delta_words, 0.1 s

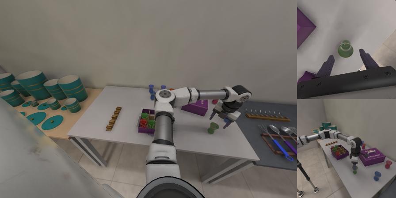R 433 513 373, 0 100 0, 61 0 -79, 72. Base. Camera 633, 0 65 76, 100 0 0

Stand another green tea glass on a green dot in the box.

R left 1 down 8 away 1 tipaway 0 B500500500
